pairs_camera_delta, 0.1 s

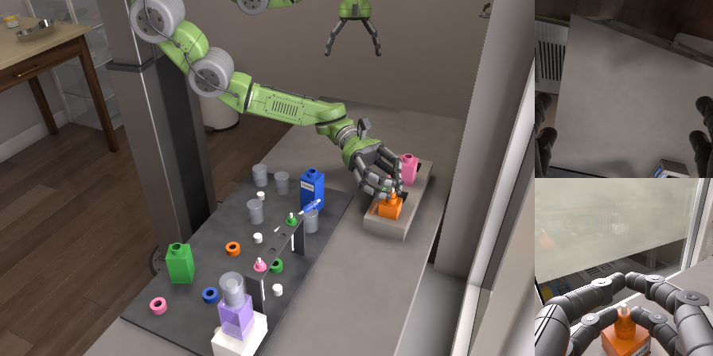R 262 16 943, 43 65 -63, -90 29 -32, 0, tips 18 -5 146, 18 8 146, -18 13 146, -18 -13 146. L 255 -380 1342, 3 89 45, 98 5 -18, 126, tips 18 74 147, 18 -74 147, -18 -74 147, -18 74 147. Base. Camera 1453, -6 -80 -59

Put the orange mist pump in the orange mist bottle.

R: position x=+0 y=+0 z=+0 rotation rx=+0.0 ry=-0.4 rz=-0.2 grip=+9 thumb thumb_x=+0 thumb_y=-10 thumb_z=+0 index index_x=+0 index_y=+7 index_z=+0 middle middle_x=+0 middle_y=+2 middle_z=+0 ring ring_x=+0 ring_y=-2 ring_z=+0 | L: position x=+0 y=+0 z=+0 | base forward=+0 left=+0 turn_left=+0.0
